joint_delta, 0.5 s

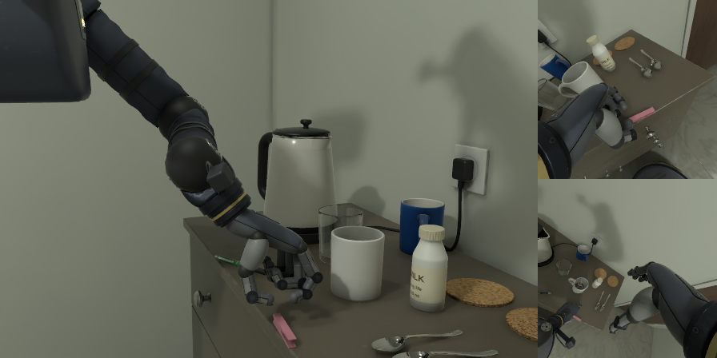R joints 6 135 31 129 -63 61 -124, 385 -214 1461, 0 0 -100, 100 0 0, 96, tips 15 -12 123, 21 106 124, 4 106 125, -13 107 122, -28 104 102. L joints 46 -2 -101 95 7 -79 106, 350 -187 980, -3 -26 -97, -99 11 0, 10, tips 17 -29 106, 18 -65 107, 6 -43 74, -10 -40 66, -21 -39 59. Torso joints 926. Camera 107 -774 1277, 35 92 -19, 93 -35 0

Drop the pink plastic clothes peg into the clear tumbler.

R500500501498501501499500 L428504540458440533452501t500500500i500501500m500500500r501500500l500500500 T499
